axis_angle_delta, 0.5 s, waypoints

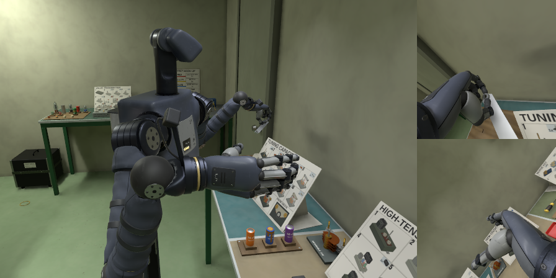R 423 -315 510, 32 95 -4, 95 -32 -1, 96, tips 15 -12 123, 21 106 124, 4 106 125, -13 107 122, -28 104 102. L 304 621 326, 28 25 -93, -48 -80 -36, 4, tips 18 -32 106, 19 -59 109, 7 -44 67, -10 -42 59, -22 -41 54. Base. Camera 489 -833 711, -32 89 -32, 94 33 0

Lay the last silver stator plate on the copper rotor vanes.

right position: 0.0 0.0 0.0
left position: 12.6 -15.1 2.3; rotation: -0.57 -0.12 -0.81 15.1; gripper: 0.2; thumb: -0.1 -0.1 0.0; index: 0.1 0.4 -0.2; middle: 0.0 0.0 0.0; ring: 0.0 0.0 0.0; little: 0.0 0.0 0.0
base: 0.0 0.0 0.0
